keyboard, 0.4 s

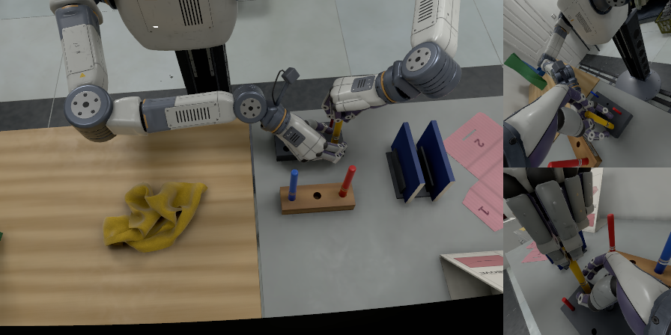R 153 812 485, 69 64 34, 44 0 -90, 33, tips 15 23 124, 24 71 125, 7 71 125, -10 40 63, -21 39 57. L 158 718 487, -8 100 -1, 94 7 -33, 5, tips 13 -37 124, 24 -59 126, 6 -55 124, -11 -43 56, -22 -42 51. Base. Camera 868, -4 89 46, 100 4 0

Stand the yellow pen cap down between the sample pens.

R> a17 r15 s8 x1 ring 0 0 3 little 0 0 2 L> r17 w1 q14 x5
